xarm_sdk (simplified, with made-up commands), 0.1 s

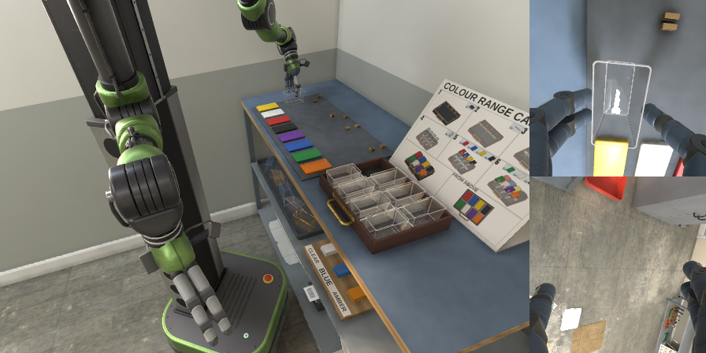R 294 -426 174, 46 -32 -83, 69 -46 56, 126, tips 0 -75 146, 12 74 147, -12 74 147. L 129 734 66, 0 0 -100, 61 -79 0, 48, tips 0 33 145, 12 -32 147, -12 -32 146. Base. Camera 513 -628 643, -31 73 -60, 94 33 -9
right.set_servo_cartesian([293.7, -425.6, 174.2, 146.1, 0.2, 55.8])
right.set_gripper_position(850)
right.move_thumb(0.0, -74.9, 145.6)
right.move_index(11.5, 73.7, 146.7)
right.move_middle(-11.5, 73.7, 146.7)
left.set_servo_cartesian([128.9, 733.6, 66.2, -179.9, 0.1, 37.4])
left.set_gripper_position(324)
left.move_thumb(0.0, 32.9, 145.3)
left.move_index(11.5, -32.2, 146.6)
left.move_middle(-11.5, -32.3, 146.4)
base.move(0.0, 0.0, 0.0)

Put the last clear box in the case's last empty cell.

right.set_servo_cartesian([293.8, -425.5, 174.2, 146.2, 0.2, 55.8])
right.move_index(11.5, 73.6, 146.8)
right.move_middle(-11.5, 73.6, 146.8)
left.set_servo_cartesian([129.6, 733.4, 67.1, -180.0, 0.1, 37.4])
left.set_gripper_position(206)
left.move_thumb(0.0, 21.9, 142.3)
left.move_index(11.5, -23.2, 144.6)
left.move_middle(-11.5, -23.3, 144.4)
base.move(0.1, -0.1, 0.0)
